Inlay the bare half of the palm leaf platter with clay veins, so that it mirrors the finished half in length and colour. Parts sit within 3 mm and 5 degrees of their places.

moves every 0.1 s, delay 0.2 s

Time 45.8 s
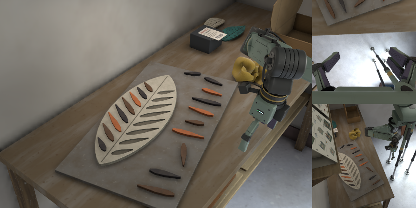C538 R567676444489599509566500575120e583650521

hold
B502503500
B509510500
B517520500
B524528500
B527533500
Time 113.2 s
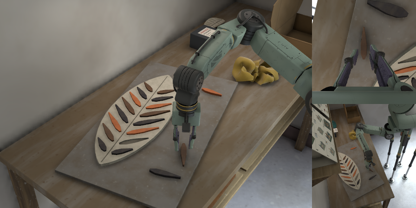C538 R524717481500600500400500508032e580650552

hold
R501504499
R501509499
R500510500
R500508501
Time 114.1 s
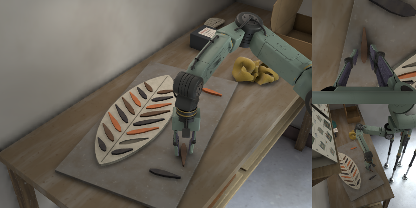C538 R525722481500600500400500507032e579653553

R500500500501500500495
hold
R499500500500500500500
hold
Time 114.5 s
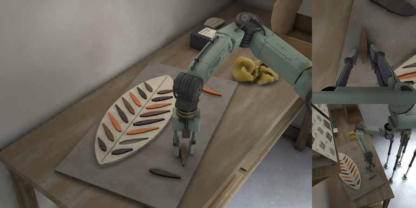C538 R525722481500600500400500507031e579653553

hold
R501500500500500500487
hold
hold
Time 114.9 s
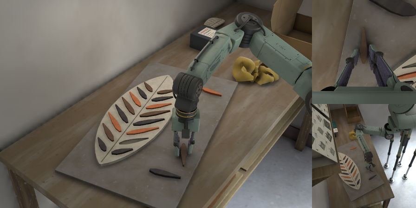C538 R524722481500600500400500507027e578653553

hold
hold
hold
R499493500
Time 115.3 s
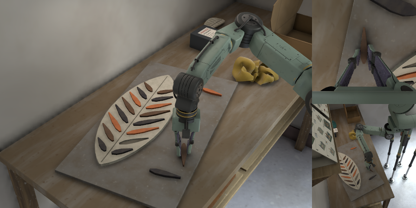C538 R525722481500600500400500507019e579653553

R499486500
R499486500500499500500
R498490500500497500500
R494492501500492500500
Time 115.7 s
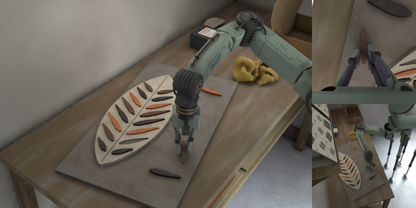C538 R524718481500600500400500507019e579651553

R489493503500485500500e496499496
R481494505500477500500
R474494507500469500500
R468495508500461500500
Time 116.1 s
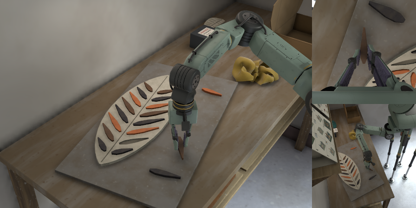C538 R521715481500600500401500490019e578651552

R463495509501454500500e483511488
R461497509501451501500e482509486
R459497510500449501500e482509485
R460499510500450501500e483508484
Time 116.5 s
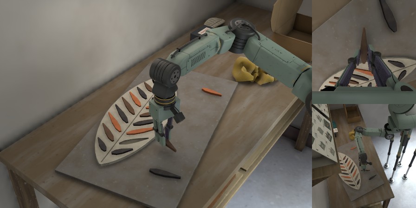C538 R506712485501600500424501435019e572656548

R461500510500451501500
R465501508501457501500
R471502507501464501500
R479503505500473501500
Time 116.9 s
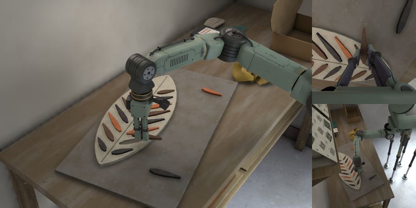C538 R489712489501600499487500401019e564660541

R485505504500481501500e494502492
R491507502500488501500
R496507501500495501500
R499508500
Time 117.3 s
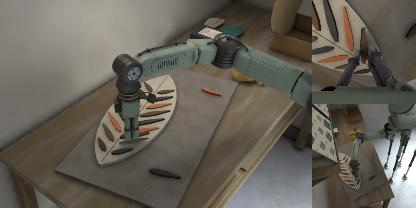C538 R481714491501600500524500403019e559663535

R500506500
R500505500
R500504500
hold
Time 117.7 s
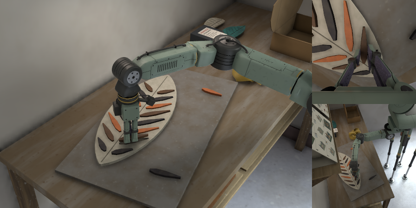C538 R480717491500600500526500403019e559664535

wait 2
R500501500
R500502500
R500503500
R500504500
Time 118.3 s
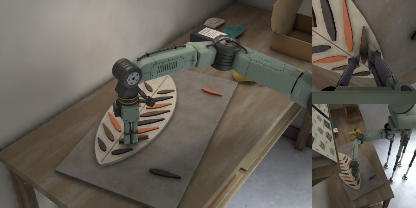C538 R480718491500600500526500403019e559665535

R500505500
R500505500
hold
hold
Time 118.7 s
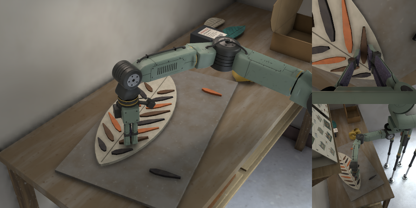C538 R480720491500600500526500403019e559666535

hold
R500501500500499500510
R500500500500499500508
hold
hold
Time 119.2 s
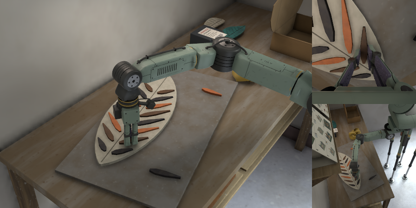C538 R480720491500600500527500404019e559666535

hold
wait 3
R500494500
R500487500500500500513
R501482500500500501500
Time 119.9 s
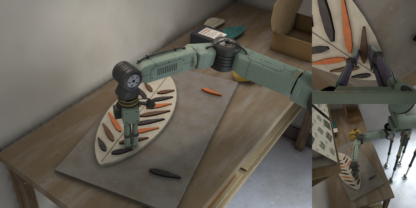C538 R480720491500600500527500404027e559666535

R503480500501500502524e505486503
R507475499501500506500
R512469499501500512524
R519465500501500519500
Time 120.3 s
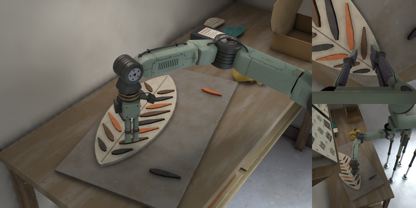C538 R481713491498600500527501404039e560663536

R525463499501500524518e542481538
R530463498501500528500e549483539
R533463498501500530520e552486536
R532465498500499529500
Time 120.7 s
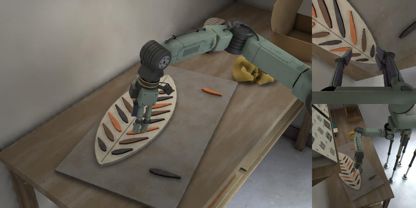C538 R488699491472596502525510404067e573655548

R528468498500499526518
R521473498501500520500
R515479498501500514521
R509487499500500508500
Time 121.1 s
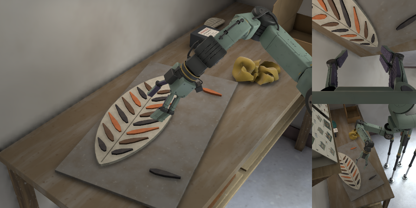C538 R502683490434575503519520404090e594651562

R504494501
R501498500500500501500
hold
hold
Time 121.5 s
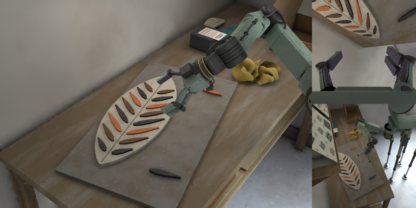C538 R507677490424564503515523404111e599651565

hold
hold
hold
hold
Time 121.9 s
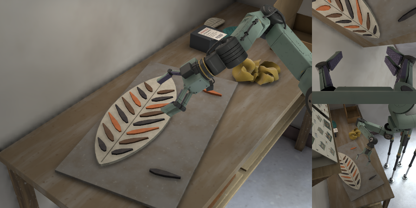C538 R507677490423564504515523404111e599651565

hold
hold
hold
hold
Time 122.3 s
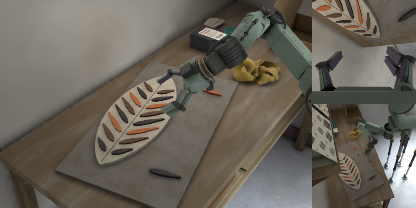C538 R507677490423564504515523404111e599651565

done
